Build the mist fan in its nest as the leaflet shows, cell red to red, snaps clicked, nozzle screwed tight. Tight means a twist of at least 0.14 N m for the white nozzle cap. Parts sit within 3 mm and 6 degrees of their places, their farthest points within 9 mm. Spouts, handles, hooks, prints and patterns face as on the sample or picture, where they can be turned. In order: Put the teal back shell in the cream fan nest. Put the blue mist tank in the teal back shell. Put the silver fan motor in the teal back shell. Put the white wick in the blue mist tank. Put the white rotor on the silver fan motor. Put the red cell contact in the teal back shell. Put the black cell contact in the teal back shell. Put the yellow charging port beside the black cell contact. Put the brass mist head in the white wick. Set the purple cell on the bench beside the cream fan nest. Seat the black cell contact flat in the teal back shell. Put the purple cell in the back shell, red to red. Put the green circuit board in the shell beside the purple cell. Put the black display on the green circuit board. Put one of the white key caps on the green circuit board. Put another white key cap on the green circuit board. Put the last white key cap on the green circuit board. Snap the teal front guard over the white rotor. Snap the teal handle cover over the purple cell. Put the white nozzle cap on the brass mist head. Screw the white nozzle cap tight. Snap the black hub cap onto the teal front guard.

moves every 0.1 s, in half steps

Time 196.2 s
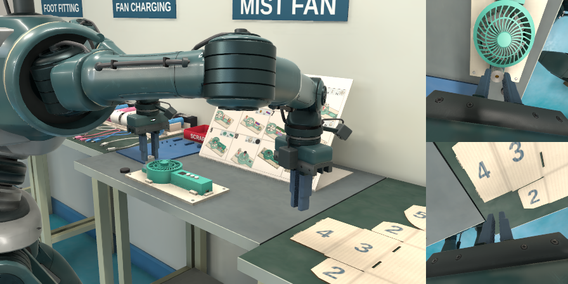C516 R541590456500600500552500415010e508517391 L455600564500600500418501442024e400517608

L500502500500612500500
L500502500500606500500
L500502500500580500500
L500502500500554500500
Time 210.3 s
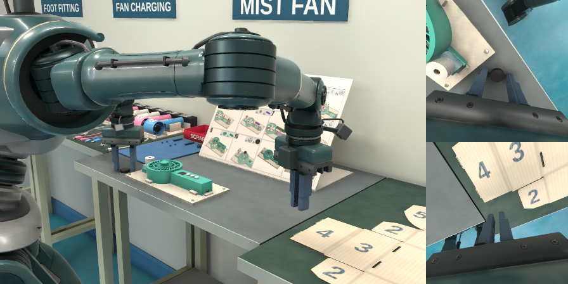C516 R541590456500600500552500415010e508517391 L435611570500600500401500513034e379526610

hold
hold
hold
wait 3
L500484500
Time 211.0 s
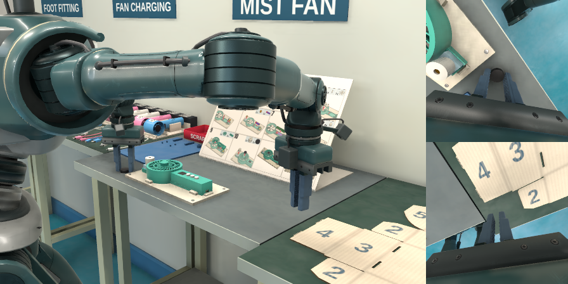C516 R541590456500600500552500415010e508517391 L435611570500600500401500513027e379526610

L502466498
L510444494
L524430487
L545432474
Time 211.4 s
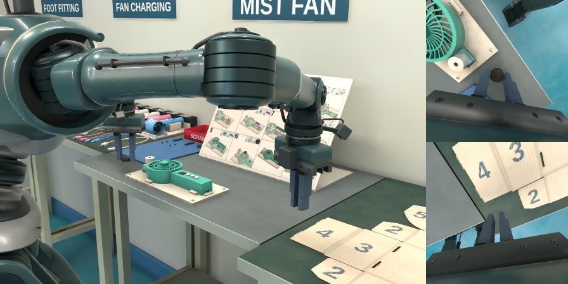C516 R541590456500600500552500415010e508517391 L438600569500600500401500513027e379523609

L567448462
L581472455e610470494
L584490453e616478484
L582504453e607490478
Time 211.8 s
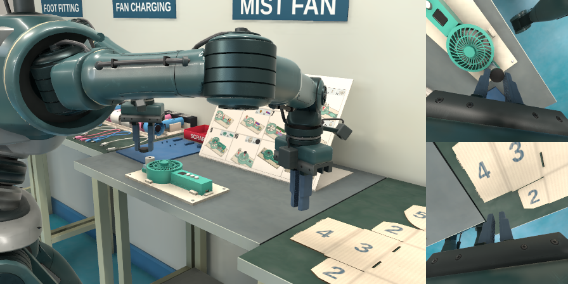C516 R541590456500600499552500415010e508517391 L454593560499600501401499513027e401517608

L575512455
L553518470
L529520483
L514512494
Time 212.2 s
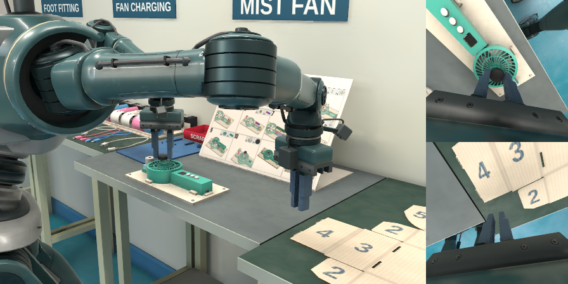C516 R541590456500600500552500415010e508517391 L466596553500600500401500513027e416518604

hold
L500500500
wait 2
L498502500
L498504500
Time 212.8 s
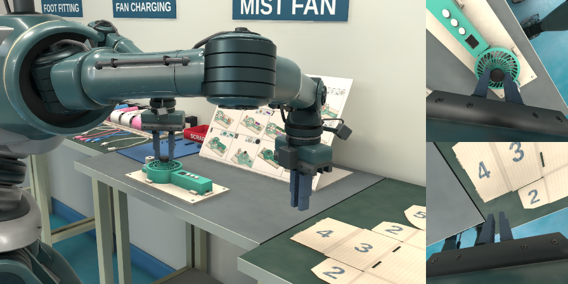C516 R541590456500600500552500415010e508517391 L466596552500600500401500513027e416518604

L500508500
L500510500
L500510500
L500510502
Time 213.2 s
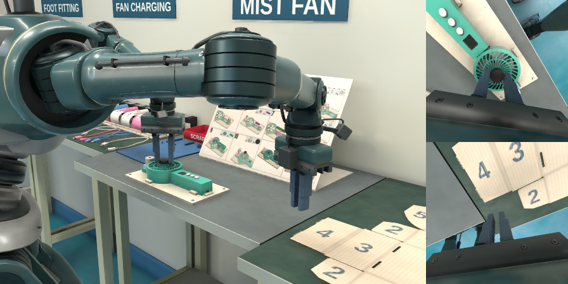C516 R541590456500600500552500415010e508517391 L466598552500600500401500513027e417519603

L498512502
L496516502
L496522502
L494528502
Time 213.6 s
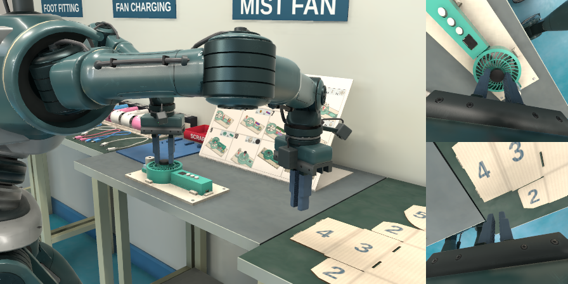C516 R541590456500600500552500415010e508517391 L466599552501600500401501513027e416520604

L494528502
L494528502
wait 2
L496516502
L498504500500500502510
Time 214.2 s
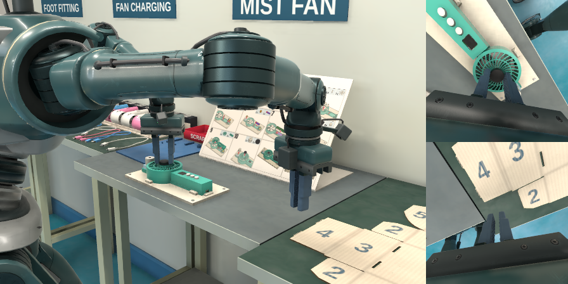C516 R541590456500600500552500415010e508517391 L466599552501600500401501513027e416520604

L500502500500500502508
L500500500
L500498500
hold
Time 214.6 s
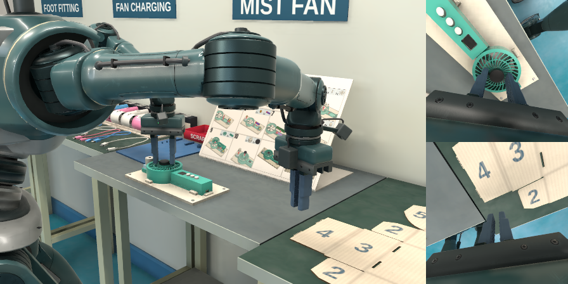C516 R541590456500600500552500415010e508517391 L466599552500600500401500513035e417520604

L500498500
L500494500500500500515
L500480500
L498460502
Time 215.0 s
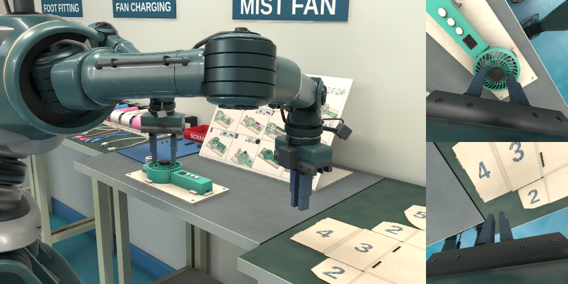C516 R541590456500600500552500415010e508517391 L466597552500600500401500513047e416519604

L494430506
L486410514e462452507
L467412533
L448428552500500500500
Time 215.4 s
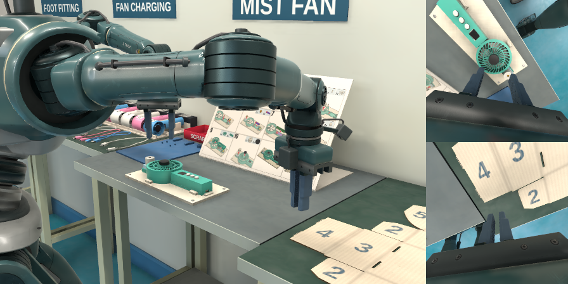C516 R541590456500600500552500415010e508517391 L462580556500600500401500513050e407511606

L436460566
L432490570
L444506558
L463510537
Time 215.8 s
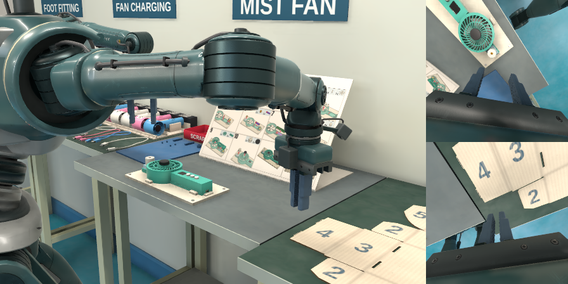C516 R541590456500600500552500415010e508517391 L449575570501600500401501513050e385514609

L483508519
hold
hold
hold
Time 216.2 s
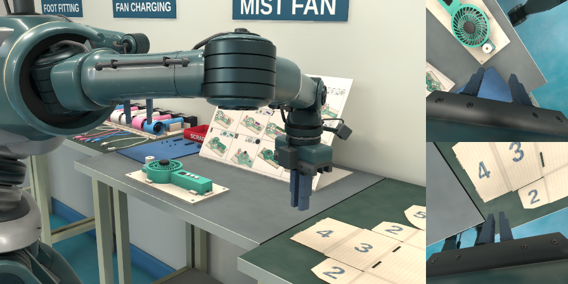C516 R541590456500600500552500415010e508517391 L447576572500600500401500513050e382515609

hold
hold
hold
hold
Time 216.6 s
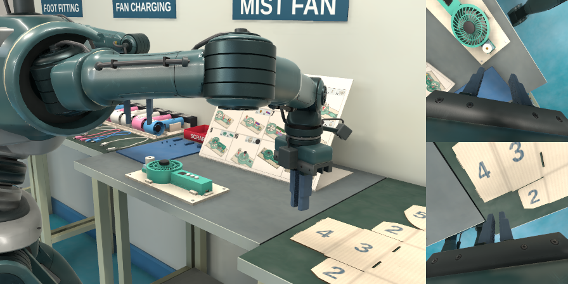C516 R541590456500600500552500415010e508517391 L447576572500600500401500513050e382515609

hold
hold
hold
hold
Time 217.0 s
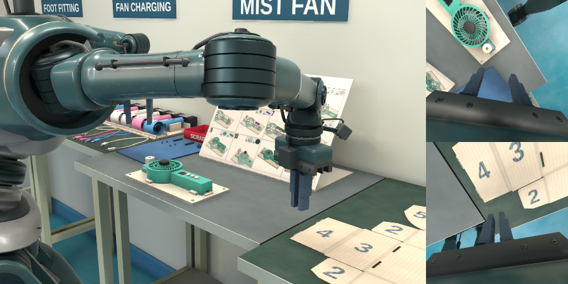C516 R541590456500600500552500415010e508517391 L447576572500600500401500513050e382515609

done
